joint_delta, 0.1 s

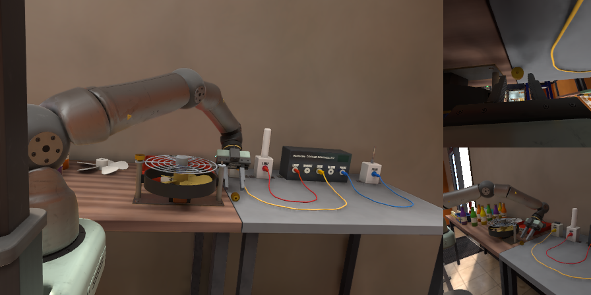R joints 43 69 13 49 -36 103 -27, 440 -426 840, -71 2 -70, -3 -100 0, 40. Torso joints 475. Base. Camera -460 -207 1130, 97 -18 -18, -17 -98 9

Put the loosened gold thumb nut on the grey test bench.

R510490498540501472510500 B500500500
